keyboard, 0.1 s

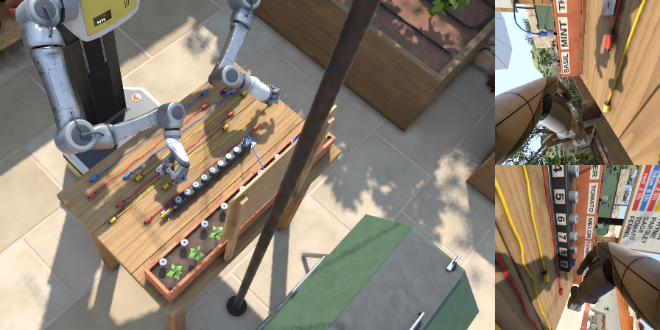R -99 1633 788, -48 57 -67, 81 0 -58, 14, tips 16 29 122, 18 72 124, 7 47 80, -11 44 71. L 283 1632 1196, 57 57 59, -72 0 69, 13, tips 16 -30 122, 18 -72 124, 7 -47 80, -11 -44 71. Base. Camera 1708, 10 88 47, 99 -11 0

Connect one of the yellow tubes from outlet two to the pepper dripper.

R> a1 f5 e1 x1 thumb 0 1 0 L> f4 s1 x2 thumb 0 -2 -1 index 0 2 -1
